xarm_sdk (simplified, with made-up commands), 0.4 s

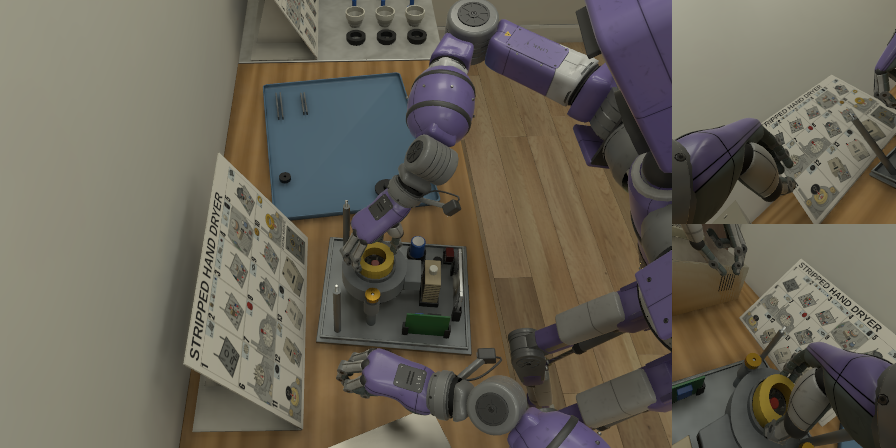R 504 -64 125, 1 0 -100, 91 41 1, 62, tips 16 7 124, 24 84 125, 7 85 125, -10 43 56. L 546 204 172, 54 -20 -82, -77 28 -58, 12, tips 15 -33 124, 23 -60 125, 6 -60 125, -10 -40 66. Base. Camera 570 589 1027, 0 -63 -78, -100 1 -1
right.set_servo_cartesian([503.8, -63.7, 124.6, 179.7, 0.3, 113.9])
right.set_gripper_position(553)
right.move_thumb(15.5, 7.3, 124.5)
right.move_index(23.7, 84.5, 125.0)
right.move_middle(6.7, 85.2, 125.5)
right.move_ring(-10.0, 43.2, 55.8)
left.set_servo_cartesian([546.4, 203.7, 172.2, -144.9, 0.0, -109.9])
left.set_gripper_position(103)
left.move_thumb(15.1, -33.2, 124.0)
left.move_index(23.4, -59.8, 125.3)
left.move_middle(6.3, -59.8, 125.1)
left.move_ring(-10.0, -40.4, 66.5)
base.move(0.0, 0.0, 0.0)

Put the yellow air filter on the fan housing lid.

right.set_servo_cartesian([503.7, -63.7, 120.0, 179.7, 0.3, 113.9])
right.set_gripper_position(424)
right.move_thumb(15.8, 18.2, 124.0)
right.move_index(23.4, 81.2, 124.9)
right.move_middle(6.5, 77.8, 124.5)
right.move_ring(-10.0, 43.2, 55.9)
left.move_thumb(15.2, -32.9, 124.0)
left.move_index(23.5, -60.0, 125.3)
left.move_middle(6.3, -59.7, 124.9)
left.move_ring(-9.9, -40.4, 66.5)
